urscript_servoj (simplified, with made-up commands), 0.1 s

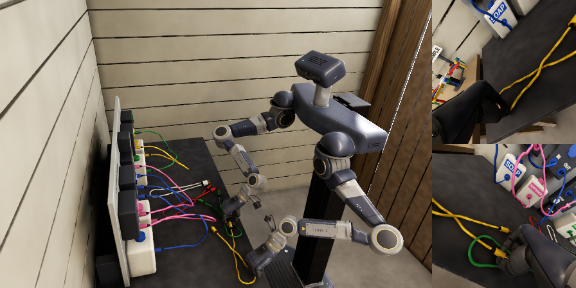R joints 2 69 -109 96 31 -86 111, 405 55 21, 0 0 -100, 100 -6 0, 4, tips 16 33 124, 16 58 125, 7 45 63, -10 42 56, -22 42 51. L joints 98 63 -121 118 19 -54 47, 385 323 17, -1 11 -99, -100 -7 0, 0, tips 15 -42 125, 17 -51 126, 6 -45 63, -10 -43 56, -22 -42 51. Torso joints 600. Base. Camera 733 996 1014, -23 -83 -51, -97 25 2
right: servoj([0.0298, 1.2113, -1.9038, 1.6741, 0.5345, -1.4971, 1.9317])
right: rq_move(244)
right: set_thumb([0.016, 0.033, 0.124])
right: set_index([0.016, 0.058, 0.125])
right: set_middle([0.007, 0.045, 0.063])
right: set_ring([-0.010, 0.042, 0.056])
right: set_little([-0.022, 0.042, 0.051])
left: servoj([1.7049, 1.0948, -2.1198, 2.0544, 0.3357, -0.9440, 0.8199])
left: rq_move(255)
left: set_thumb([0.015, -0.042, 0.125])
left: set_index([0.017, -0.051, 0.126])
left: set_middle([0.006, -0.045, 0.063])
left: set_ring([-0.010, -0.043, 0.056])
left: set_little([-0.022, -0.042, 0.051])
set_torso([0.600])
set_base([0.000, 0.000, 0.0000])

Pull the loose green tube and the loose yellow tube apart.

right: servoj([0.0325, 1.2112, -1.9050, 1.6735, 0.5340, -1.4941, 1.9297])
right: rq_move(255)
right: set_thumb([0.017, 0.045, 0.120])
right: set_index([0.018, 0.046, 0.120])
right: set_ring([-0.010, 0.043, 0.056])
right: set_little([-0.021, 0.042, 0.051])
left: servoj([1.7047, 1.0936, -2.1208, 2.0518, 0.3343, -0.9425, 0.8197])
left: set_thumb([0.016, -0.061, 0.118])
left: set_index([0.019, -0.033, 0.118])
left: set_little([-0.021, -0.041, 0.052])
set_base([0.000, 0.000, 0.0002])
